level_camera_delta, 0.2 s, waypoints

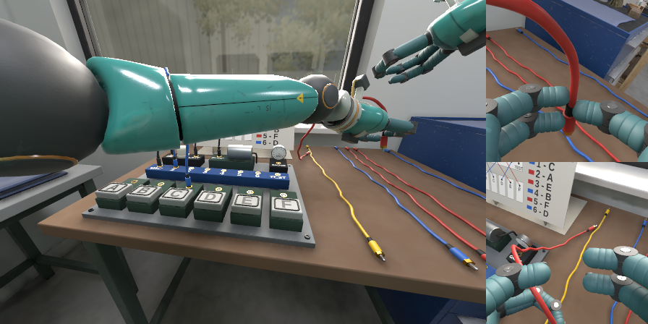R 308 -31 402, -32 59 74, 92 1 38, 25, tips 0 -22 130, 12 21 130, -12 20 130. L 313 83 354, 88 31 36, 43 -23 -87, 3, tips 0 13 130, 12 -6 131, -12 -9 130. Base. Head 0 23. Camera 251, 0 39 92, 100 0 0

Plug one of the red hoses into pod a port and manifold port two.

R500500500500499501501t500500500i500500500m500501500 L500500500500500500497t500489493i500511494m500508495 B500500500
